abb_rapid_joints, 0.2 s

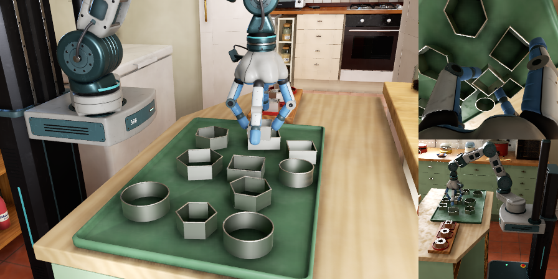R joints 55 -61 19 104 0 57 2, 534 -95 93, 1 0 -100, 100 8 1, 46, tips 0 -33 157, 109 0 149, 0 32 157, -110 0 149. Torso joints 581. Base. Camera 673 -891 383, -29 88 -38, 95 30 -3
MoveAbsJ [55.2,-61.3,18.9,103.8,-0.1,56.7,1.6], vmax, fine, tool0;
g_MoveTo 46.2;
Set_thumb [0.0,-32.8,156.9];
Set_index [109.4,0.0,149.4];
Set_middle [0.0,32.3,157.2];
Set_ring [-110.4,0.0,149.1];
Set_torso [581.5];
Set_base [0.0,0.0,0.0];

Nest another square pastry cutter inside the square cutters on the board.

MoveAbsJ [52.0,-64.0,17.7,103.6,0.2,58.6,-4.7], vmax, fine, tool0;
g_MoveTo 31.7;
Set_thumb [0.0,-25.7,154.8];
Set_index [102.4,0.0,153.4];
Set_middle [0.0,20.3,153.1];
Set_ring [-105.8,0.0,151.9];
Set_base [0.1,0.0,0.0];
